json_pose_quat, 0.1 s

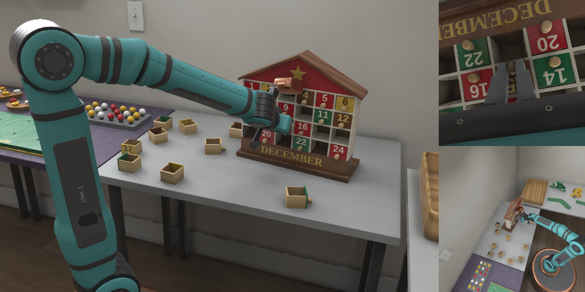R 652 -195 136, 81 4 -58, -5 100 0, 13. Base. Camera -515 -685 671, 77 47 -43, 52 -85 1
{"arm": {"position": [0.652, -0.195, 0.136], "rotation": [0.457, -0.022, 0.889, 0.010], "gripper": 0.013}, "base": [0.000, 0.000, 0.000]}

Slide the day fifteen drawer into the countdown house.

{"arm": {"position": [0.660, -0.195, 0.136], "rotation": [0.481, -0.020, 0.876, 0.014], "gripper": 0.009}}
